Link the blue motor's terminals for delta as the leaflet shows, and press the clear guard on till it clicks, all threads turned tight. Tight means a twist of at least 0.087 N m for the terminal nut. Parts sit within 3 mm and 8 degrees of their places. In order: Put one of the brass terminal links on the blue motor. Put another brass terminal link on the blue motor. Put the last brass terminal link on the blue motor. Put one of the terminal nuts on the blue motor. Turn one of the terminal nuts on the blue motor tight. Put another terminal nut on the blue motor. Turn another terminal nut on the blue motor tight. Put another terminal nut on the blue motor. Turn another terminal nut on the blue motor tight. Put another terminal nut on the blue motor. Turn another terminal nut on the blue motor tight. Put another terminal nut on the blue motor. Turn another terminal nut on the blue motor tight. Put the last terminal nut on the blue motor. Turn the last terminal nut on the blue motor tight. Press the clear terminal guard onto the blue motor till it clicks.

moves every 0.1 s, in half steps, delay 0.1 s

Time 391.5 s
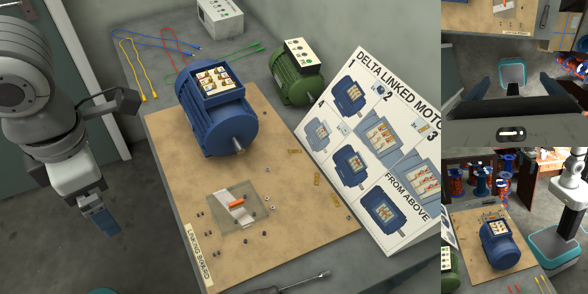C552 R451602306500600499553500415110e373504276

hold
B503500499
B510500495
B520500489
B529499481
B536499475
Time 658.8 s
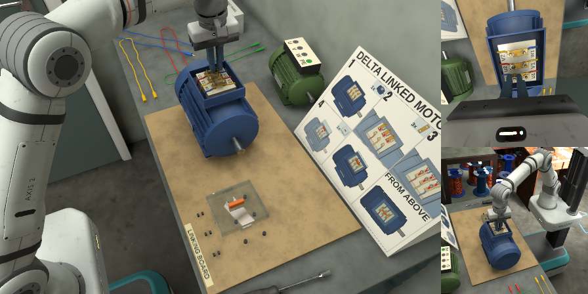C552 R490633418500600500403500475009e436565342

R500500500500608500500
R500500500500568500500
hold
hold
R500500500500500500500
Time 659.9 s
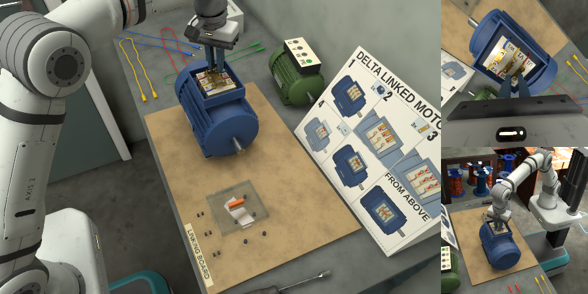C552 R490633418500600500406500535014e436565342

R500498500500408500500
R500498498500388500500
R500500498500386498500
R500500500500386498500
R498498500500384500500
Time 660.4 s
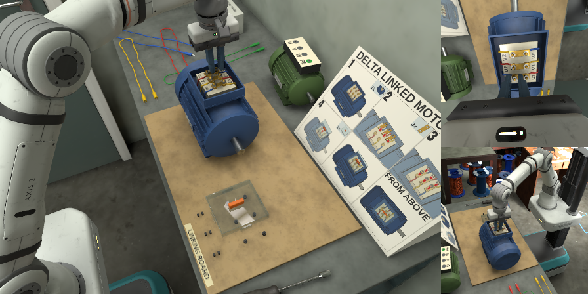C552 R490633418501600500419501441014e436565342

R500500500500384500500
R500500500500386500500
R500498500500386500500
R500498500500384500500
R500500500500384498500
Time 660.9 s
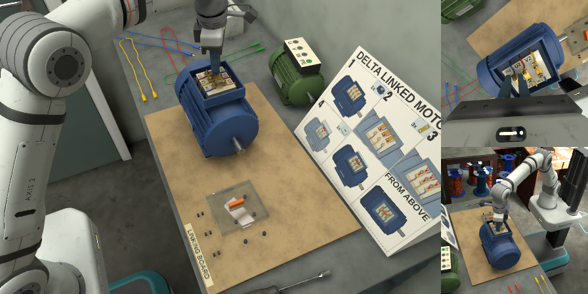C552 R490632418500600500515500401014e436565342

R500500500500386498500
R498498500500386500500
R500500498500386500500
R500500498500386498500
R500498500500384498500
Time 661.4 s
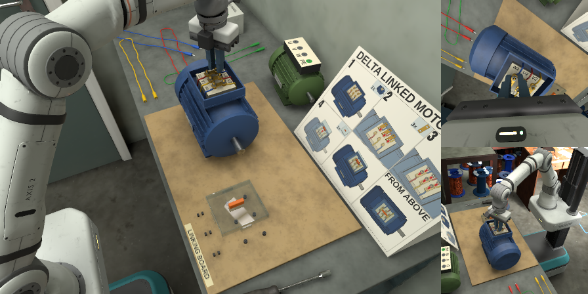C552 R490633417500600500590500457014e436565342

R500498500500384500500
R500500500500386500500
R500500500500386498500
R498500500500384498500
R500500500500384500500
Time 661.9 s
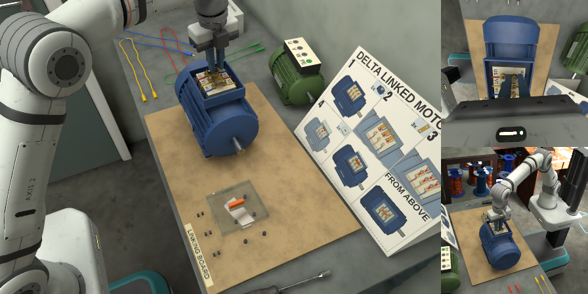C552 R490632418500600500572500569014e436565342

R500500500500386500500
R500498500500386498500
R500498500500392498500
R500500500500434500500
R500500500500478500500
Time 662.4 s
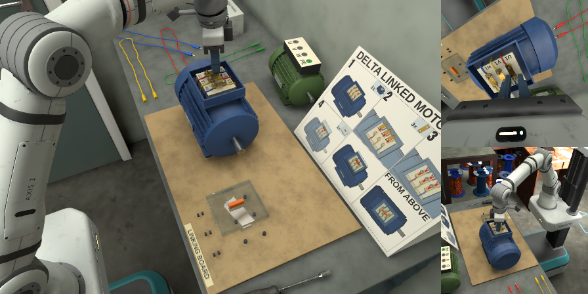C552 R490632418500600499487501599014e436565343

hold
hold
R500500498500500500486
hold
hold
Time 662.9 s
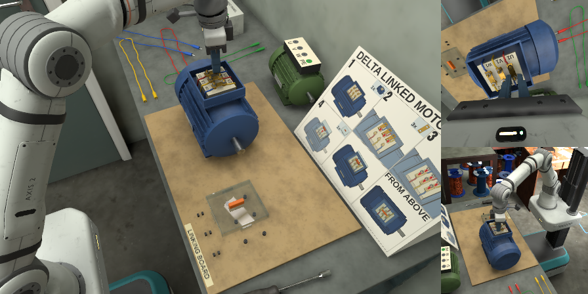C552 R490632418500600499485501599010e436565342

hold
R500500500500508500500
R500500500500548500500
R500500500500592502500
R500500500500612502500
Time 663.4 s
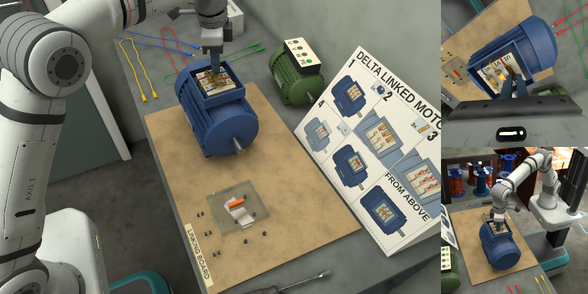C552 R490632418500600499521501598009e436565343

R500500500500614500500
R500500500500614500500
R500500500500614500500
R500500500500614502500
R500500500500616502500
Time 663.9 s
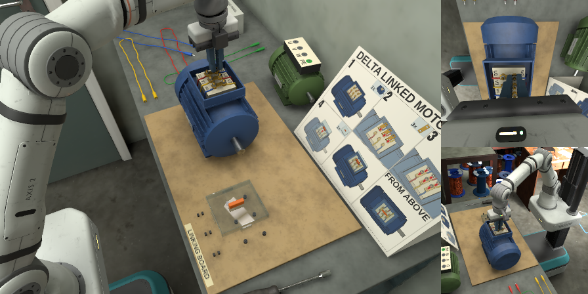C552 R490632418500600500596500527009e436565342

R500500500500616500500
R500500500500614500500
R500500500500614502500
R500500500500614502500
R500500500500614502500
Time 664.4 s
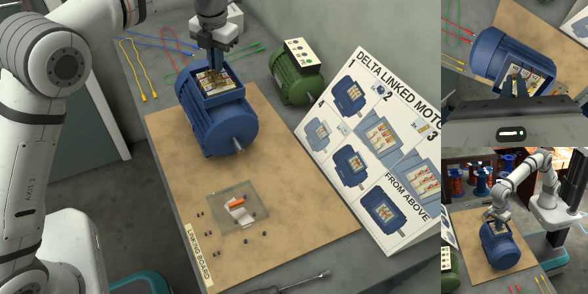C552 R490632418500600500568500427009e436565342

R500500500500616500500
R500500500500616500500
R500500500500614502500
R500500500500614502500
R500500500500616500500
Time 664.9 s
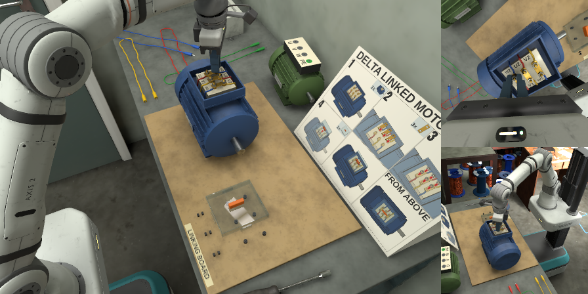C552 R490633418500600500467500406009e436565342

R500500500500616500500
R500500500500614500500
R500500500500614500500
R500500500500614500500
R500500500500614500500
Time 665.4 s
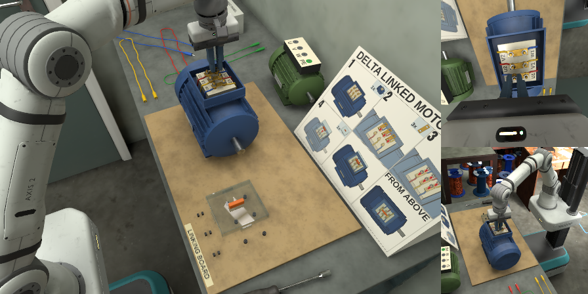C552 R490633418500600500401500486009e436565342

R500500500500608500500
R500500500502568500500
hold
hold
R500500500500500500500
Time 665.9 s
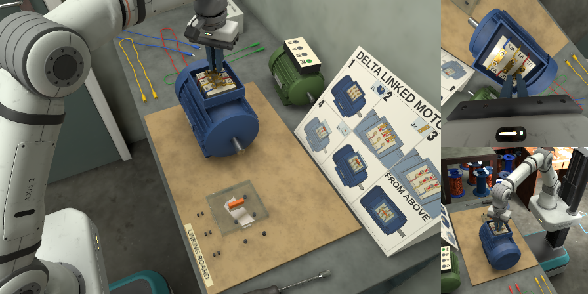C552 R490633418501600500407500537009e436565342

hold
R500500500500500500510
R500500500500500500505
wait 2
R500500500500492500500
R500500500500452500500
R500498500500408500500
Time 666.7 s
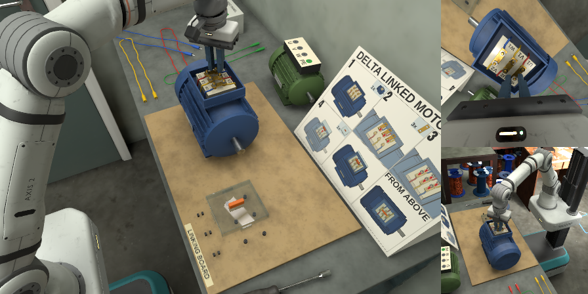C552 R490633418501600500406500534014e436565342

R500498498500388500500
R500500498500386498500
R500500500500386498500
R498500500500384500500
R500500500500384500500
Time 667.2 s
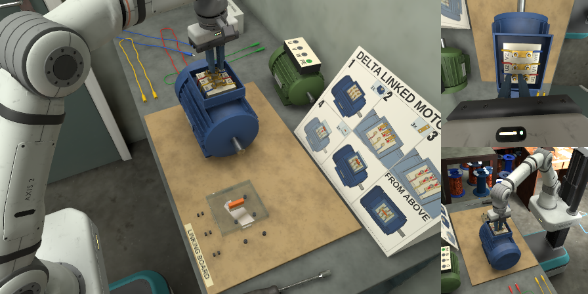C552 R490633418501600500419501441014e436565342

R500500500500386498500
R500498500500386498500
R500498500500384500500
R500500500500384500500
R500500500500386498500
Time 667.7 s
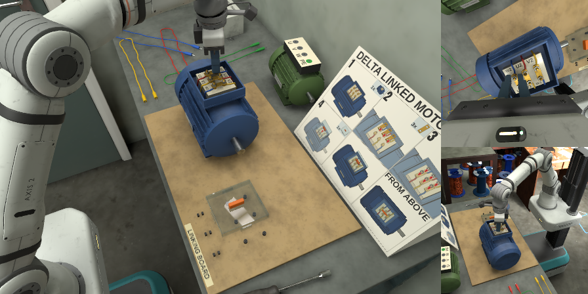C552 R490632418500600500516500401014e436565342

R498500500500386498500
R500500498500386500500
R500500500500384500500
R500498500500384498500
R498498500500386498500
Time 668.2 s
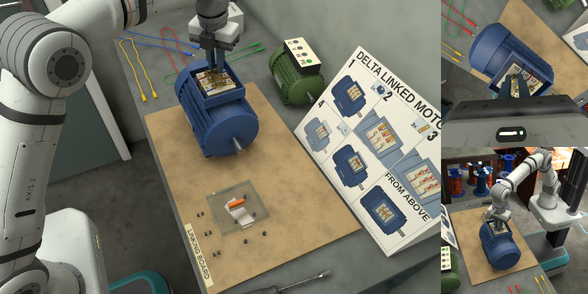C552 R490633418499600500598501479014e436565342

R500500500500386498500
R500500500500384498500
R500500500500384498500
R500500498500386500500
R500500498500386500500
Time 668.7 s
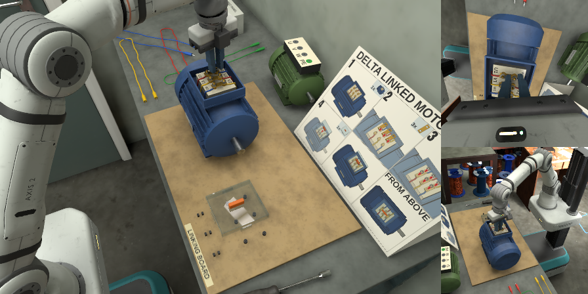C552 R490633418500600500572500570014e436565342

R500500500500386498500
R500498500500394498500
R500498500500434500500
R500500500500476500500
hold
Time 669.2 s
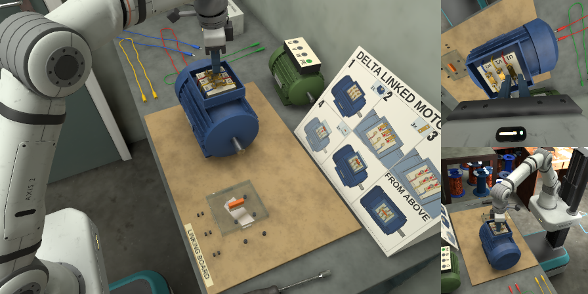C552 R490633418500600500487500599014e436565342

hold
R500500500500500500486
hold
hold
hold
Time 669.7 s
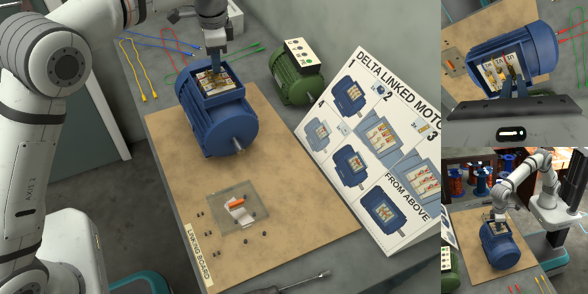C552 R490633418500600499485501599009e436565342

R500498500500508500500
R500498500500550500500
R500498500500592500500
R500498500500610502500
R500498500500614502500
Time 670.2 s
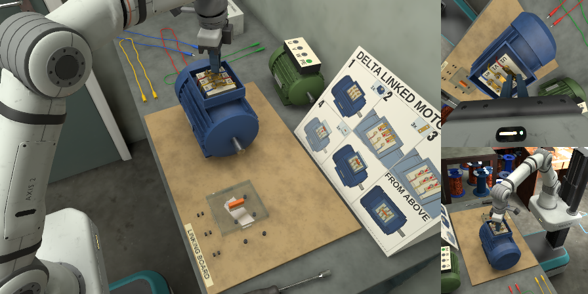C552 R490633418500600499541501591009e436565343

R500498500500616500500
R500498500500616500500
R500498500500614500500
R500500500500614502500
R500500500500616502500
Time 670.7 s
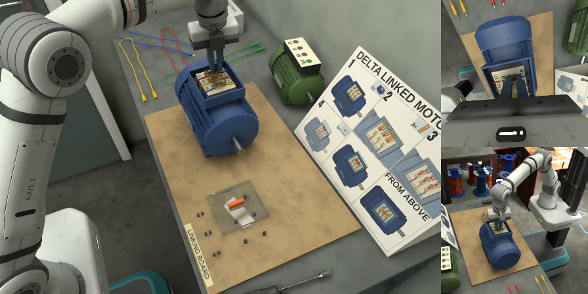C552 R490633418500600500600500506009e436565342

R500500500500616502500
R500500500500614500500
R500500500500614500500
R500500500500616502500
R500500500500616502500
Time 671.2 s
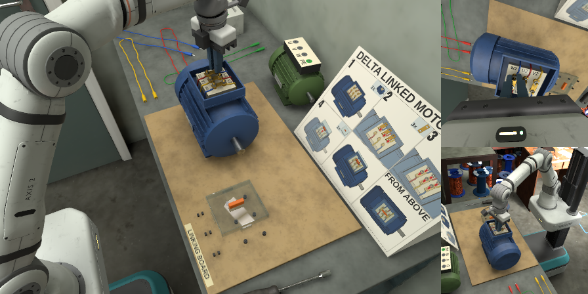C552 R490633418500600500560500420009e436565342

R500500500500614502500
R500500500500614500500
R500500500500616500500
R500500500500616500500
R500500500502614500500
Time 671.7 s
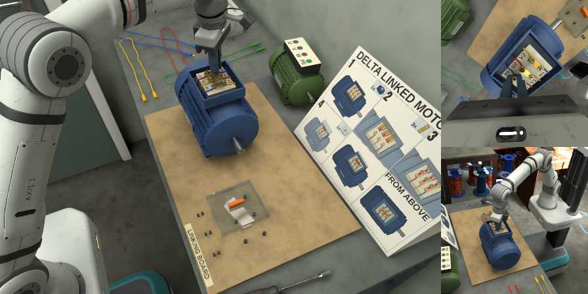C552 R490633418500600500447500415009e436565342

R500500500500614500500
R500500500500616500500
R500500500500616500500
R500500500502614502500
R500500500502606502500
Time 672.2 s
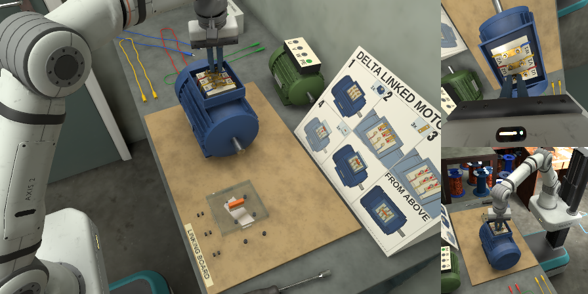C552 R490633418500600500400500497009e436565342

R500500500500566500500
R500500500498524500500
hold
R500500500500500500500
R500500500500500500510
R500500500500500500505
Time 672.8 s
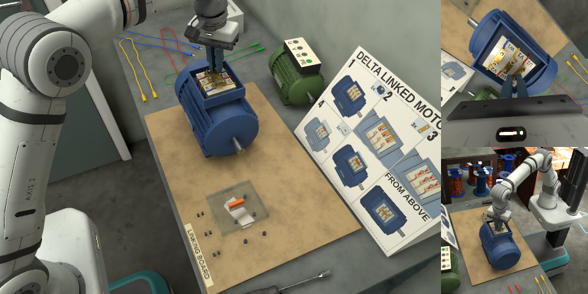C552 R490633418500600500407500537009e436565342

hold
hold
R500498498500492500500
R500498498500452500500
R500500500500408500500
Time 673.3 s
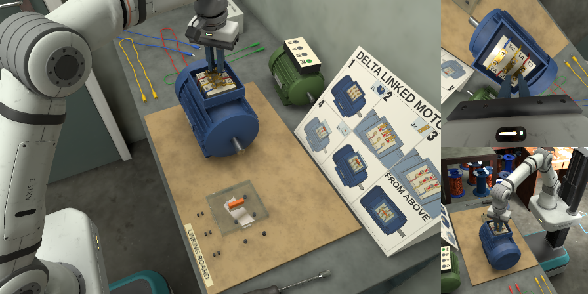C552 R490633417500600500405500530014e436565342

R500500500500388498500
R500500500502386498500
R500498500500384500500
R500498500500384500500
R500500500500386500500
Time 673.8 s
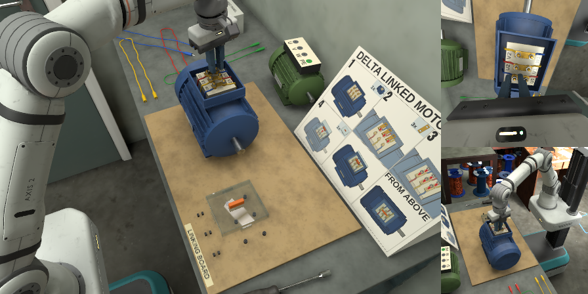C552 R490633418500600500427500432014e436565342

R500498498500386500500
R500500500500384498500
R500500500500384498500
R498498500500386500500
R500498500500386500500
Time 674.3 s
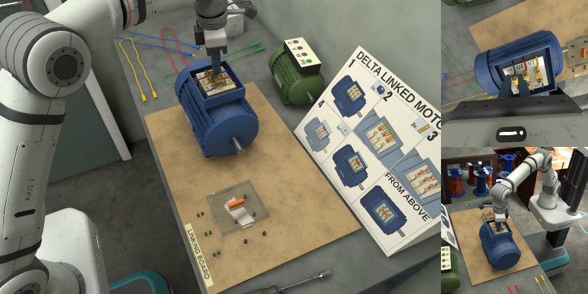C552 R490633418500600500536500407014e436565342

R500500500500386498500
R500500500500386498500
R498500500500384500500
R500500500500384500500
R500500498500386498500
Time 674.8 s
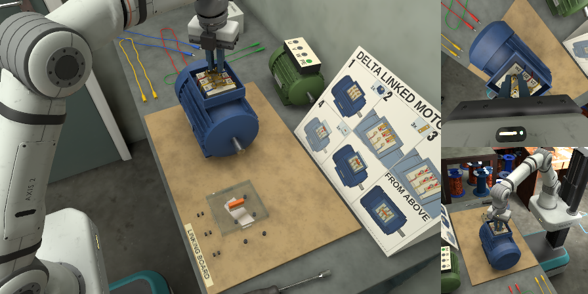C552 R490633418499600500599501489014e436565342

R500498498500386498500
R500498500500384498500
R500500500500384500500
R500500500500386500500
R500500500500386498500
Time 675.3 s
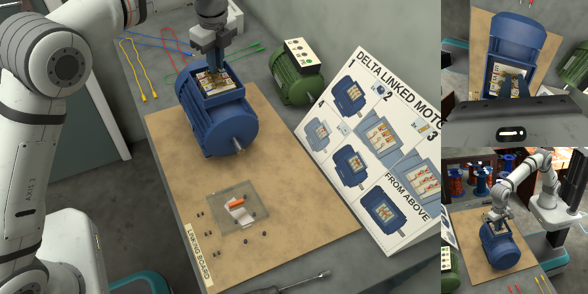C552 R490633417499600500564501577014e436565342

R500498500500386498500
R498498500500392500500
R500500500500432500500
hold
hold
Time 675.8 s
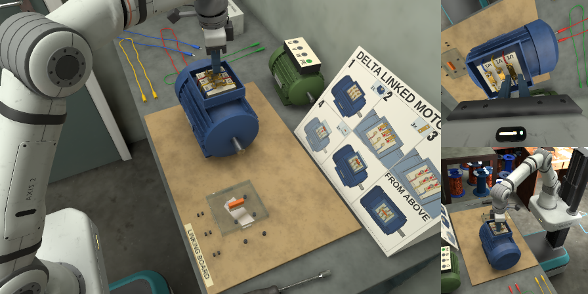C552 R490633418500600499485501599014e436565343

hold
R500500500500500500486
hold
hold
hold
R500498498500526500500
